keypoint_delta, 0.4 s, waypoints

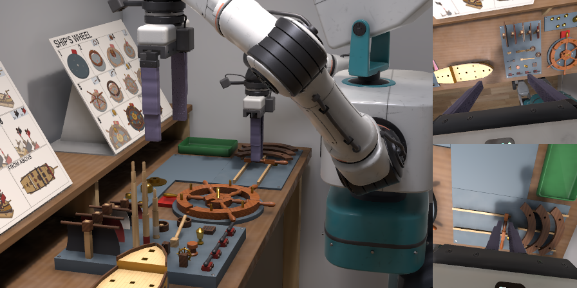R 104 553 1830, 0 100 0, 27 0 96, 19. L -84 295 1162, 0 100 0, 26 0 97, 128. Base. Camera 584, 0 27 96, 100 1 0

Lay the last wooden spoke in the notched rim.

R501511500499499500499499500 L500500500 B500500500
